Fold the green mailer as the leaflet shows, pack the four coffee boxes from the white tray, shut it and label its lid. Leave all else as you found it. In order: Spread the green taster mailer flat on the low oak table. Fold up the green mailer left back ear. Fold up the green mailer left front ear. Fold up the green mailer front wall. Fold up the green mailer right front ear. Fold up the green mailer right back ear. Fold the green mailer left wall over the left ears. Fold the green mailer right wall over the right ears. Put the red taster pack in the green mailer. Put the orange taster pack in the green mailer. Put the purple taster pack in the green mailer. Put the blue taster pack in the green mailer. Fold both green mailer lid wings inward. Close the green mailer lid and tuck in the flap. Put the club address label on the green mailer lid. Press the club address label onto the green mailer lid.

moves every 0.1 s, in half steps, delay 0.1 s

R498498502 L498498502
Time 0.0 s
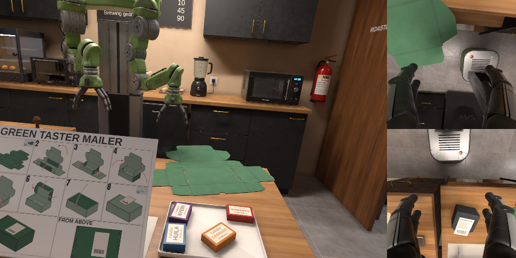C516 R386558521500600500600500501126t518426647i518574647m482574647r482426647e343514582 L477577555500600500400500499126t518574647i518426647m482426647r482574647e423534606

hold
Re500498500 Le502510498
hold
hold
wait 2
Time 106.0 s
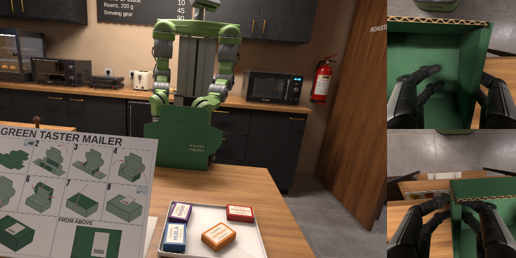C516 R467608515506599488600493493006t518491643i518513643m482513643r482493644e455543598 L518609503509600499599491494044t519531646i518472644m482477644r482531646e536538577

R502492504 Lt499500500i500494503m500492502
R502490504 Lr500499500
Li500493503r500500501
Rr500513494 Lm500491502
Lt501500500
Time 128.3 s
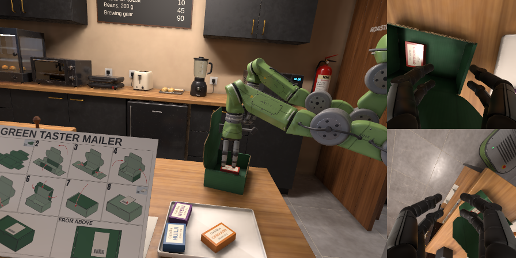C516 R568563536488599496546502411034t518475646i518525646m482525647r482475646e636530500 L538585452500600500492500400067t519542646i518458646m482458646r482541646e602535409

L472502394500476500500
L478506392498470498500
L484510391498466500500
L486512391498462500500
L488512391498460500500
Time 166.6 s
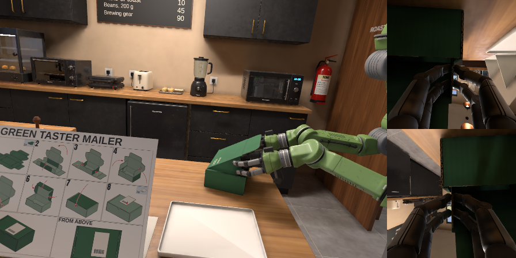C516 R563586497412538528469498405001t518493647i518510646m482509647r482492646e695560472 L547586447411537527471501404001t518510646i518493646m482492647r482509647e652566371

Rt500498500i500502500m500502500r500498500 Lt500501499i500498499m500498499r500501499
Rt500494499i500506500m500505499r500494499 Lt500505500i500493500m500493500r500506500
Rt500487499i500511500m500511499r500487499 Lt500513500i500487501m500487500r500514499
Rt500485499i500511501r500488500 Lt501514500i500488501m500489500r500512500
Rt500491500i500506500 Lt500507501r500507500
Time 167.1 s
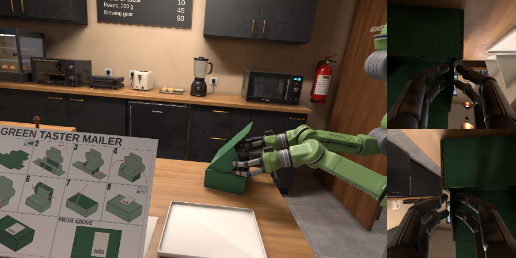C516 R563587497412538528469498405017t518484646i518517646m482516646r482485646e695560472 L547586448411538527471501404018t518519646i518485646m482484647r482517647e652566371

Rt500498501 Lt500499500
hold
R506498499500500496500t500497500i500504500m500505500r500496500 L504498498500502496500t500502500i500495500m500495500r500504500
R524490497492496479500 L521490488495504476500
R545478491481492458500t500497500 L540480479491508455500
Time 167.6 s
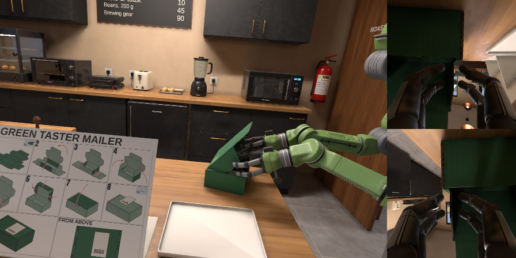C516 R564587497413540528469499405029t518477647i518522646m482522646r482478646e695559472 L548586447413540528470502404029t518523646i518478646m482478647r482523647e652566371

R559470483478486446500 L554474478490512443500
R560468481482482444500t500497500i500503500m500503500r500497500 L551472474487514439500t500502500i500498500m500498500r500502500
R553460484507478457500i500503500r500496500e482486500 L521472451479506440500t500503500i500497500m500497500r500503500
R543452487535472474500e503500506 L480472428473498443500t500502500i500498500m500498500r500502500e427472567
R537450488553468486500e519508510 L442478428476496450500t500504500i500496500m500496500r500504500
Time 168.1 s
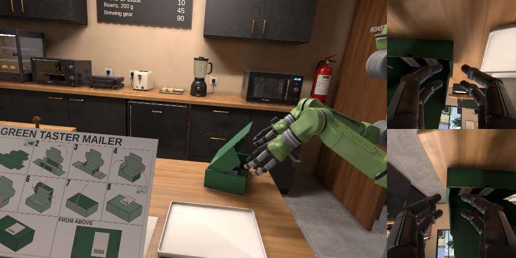C516 R579578493434573516486508401039t518472646i518527646m482527646r482472646e694552471 L556581436448583523467505406038t518527647i518473647m482473647r482527647e646558379

R537448488555466488500e524512513 L417486445485500457500
R537446488557466490500e522512516 L400496471500504466500
R535446486557466490500e518510518 L392506492513508474500m500499500e426480522
R518448482552466482500 L392518508522510481500e391472518
R494446479549466474500 L393526518526512485500e392476510
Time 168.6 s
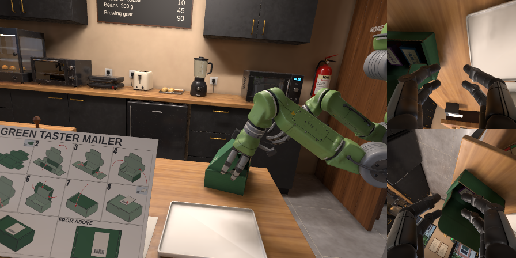C516 R587566490434569530514551415039t518472646i518528646m482528646r482472646e699554474 L535581429473593525465515407044t518530647i518470647m482470647r482530647e622551389

R469448475545466469500 L396534526533512488500e400480503
R452450471542468463500 L403542529537512492500e409482496
R446448468542468461500 L408546537540512494500e409478496
R448446468542466461500 L419546547540512494500e407470500
R450444467540466461500 L449542568536510496500
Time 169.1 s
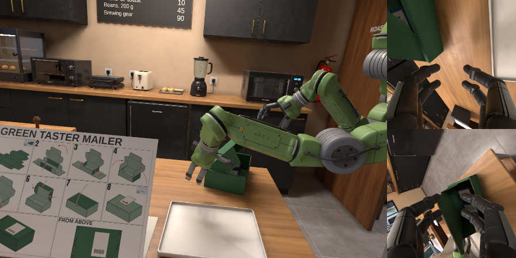C516 R576551483447574541558567454039t518472646i518528646m482528646r482472646e671550472 L507592439490581558458549424044t518530647i518470647m482470647r482530647e590542390

R452448471538470464500 L486536588530508497500
R472464481525480475500 L515532601520506498500
R491484493 L532528603514504498500
L547524595
L555518580
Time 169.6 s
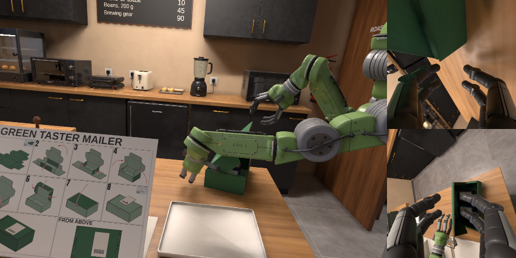C516 R569544479454575547576561476039t518472646i518528646m482528646r482472646e657543467 L508599461497570571456563436044t518530647i518470647m482470647r482530647e584540396

L542510548
hold
L504500502502500500500
hold
hold
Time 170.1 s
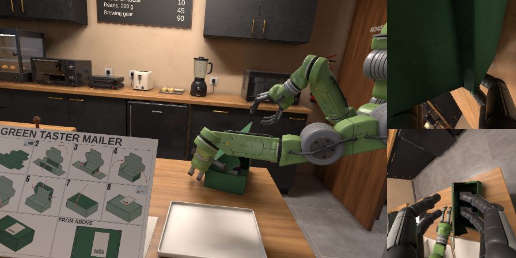C516 R569544479454575547575561476039t518472646i518528646m482528646r482472646e657543467 L515601470496570571456563436044t518530647i518470647m482470647r482530647e589544400

hold
hold
R506498499 L504498502
R506498501 L506496501
hold
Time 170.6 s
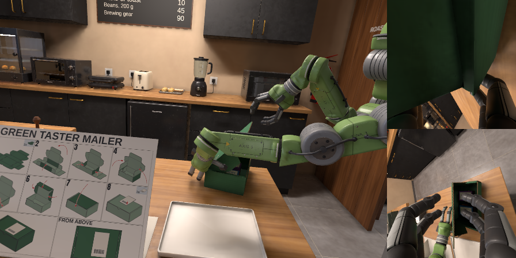C516 R569544479454575547575561476039t518472646i518528646m482528646r482472646e657544467 L515601470496570572456563436044t518530647i518470647m482470647r482530647e589544400

hold
hold
R492524503503500506500t500503500i500497500m500497500r500503500
R483552506503500510500t500504500i500496500m500496500r500509500
R473560509503500508500t500504500i500496500m500496500r500504500
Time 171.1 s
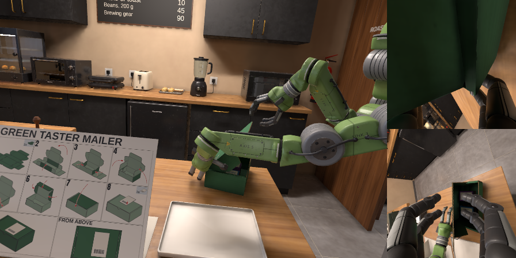C516 R568547480452574548574563477037t518473646i518526646m482526646r482473646e658545468 L515601470496570572456563436044t518530647i518470647m482470647r482530647e590544400

R469548512t500504500i500496500m500496500r500504500
R479528506t500504500i500496500m500496500r500504500
R492510503500500502500t500504500i500496500m500496500
Rt500504500i500496500m500496500r500504500
Rt500504500i500496500m500496500r500504500
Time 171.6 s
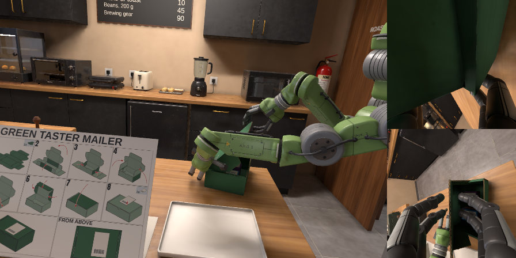C516 R563556481450572548572565477024t518480646i518520646m482520646r482481646e658549468 L515601470496570571456563436044t518530647i518470647m482470647r482530647e590544400

Rt500504500i500496500m500496500r500504500
Rt500504500i500496500m500496500r500504500
Rt500504500i500496500m500496500r500504500
Rt500504500i500496500m500496500r500504500
Rt500504500i500496500m500496500r500504500
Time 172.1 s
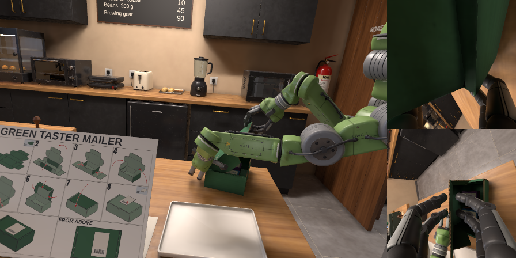C516 R563556481450572548572565477013t518486646i518515646m482515646r482486646e659549468 L515601470496570571456563436044t518530647i518470647m482470647r482530647e590544400

Rt500504500i500496500m500496500r500504500
Rt500504500i500496500m500496500r500504500
Rt500499500i500496500m500496500r500504500
Ri500496500m500496500r500505500
Ri500496500m500496500r500499500
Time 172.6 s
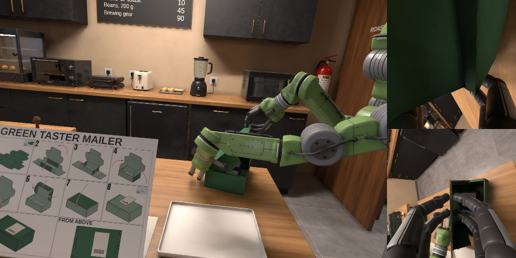C516 R563556481450572548572565477004t518488646i518508646m482508646r482491647e659549468 L515601470496570571456563436044t518530647i518470647m482470647r482530647e590544400

Ri500495500m500496500r500499500
Rt500502499i500498499m500498499r500504498
Rt500507498i500492496m500492496r500512496
Rt500511496i500487493m500487493r500518492
Rt500510496i500486493m500486493r500518492
R504500498500500504500i500486493m500486493
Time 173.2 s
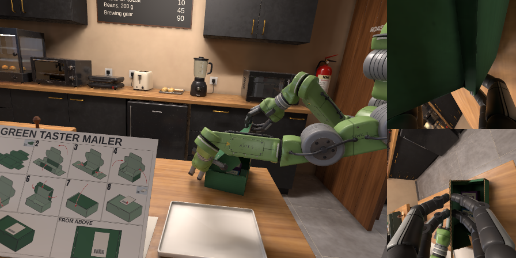C516 R563556481450572548572565477000t518491646i518506646m482506646r482492646e659549468 L515601470496570571456563436044t518530647i518470647m482470647r482530647e590544400

R513512494506500521500
R523524493512500539500
R527530493518500548500
R522530496518500552500
R516530496518500554500
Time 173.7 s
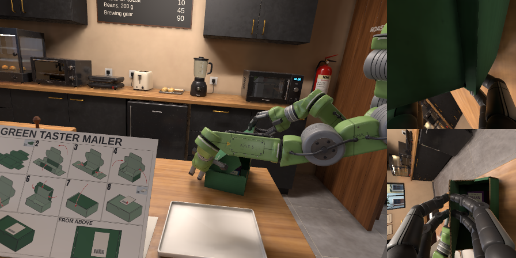C516 R567560480431548555548587484000t518490646i518504645m482506645r482492646e676558473 L515601470496570572456563436044t518530647i518470647m482470647r482530647e590544400

R512532499518500554500i500489494
R508534499518500552500
R506536497518498552500t500511495i500491496m500487494
R502538498516498555500
R494544501516500555500i500494497
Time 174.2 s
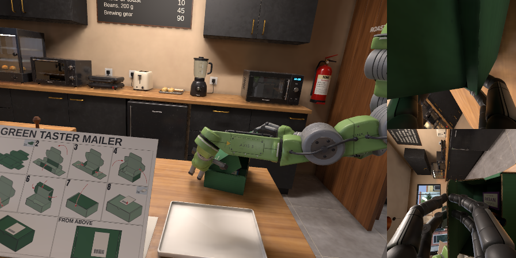C516 R569567480419503559503600500000t518488647i518502644m482506645r482492646e687564479 L515600470496570572456563436042t518530647i518472646m482470647r482530647e589544400

R482554504516500553500 Li500498500
R474562505516498549500t500513494 Li500496501
R478546502510498531500 Li500495501
R488518499t500509495i500488494m500490495r500519491 Li500494501
R496502498500500502500t500508496i500485493m500489495
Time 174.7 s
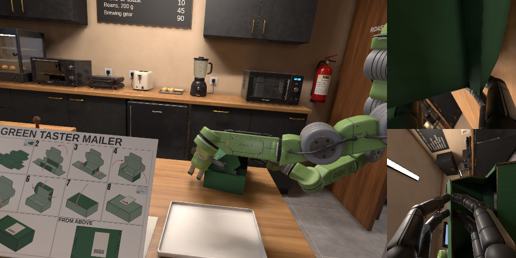C516 R565576481423470557470595510000t518492645i518507646m482504645r482490647e680569475 L514601470496570572457563436042t518530647i518472647m482470647r482530647e589543400

hold
Li500496500
Li500495500
Rt500505498i500489495m500492496r500515494
R500504500t500502499i500496498m500497498r500505498
R502508500t500499500i500501500m500501500r500499500
R504510500499500492500m500502500
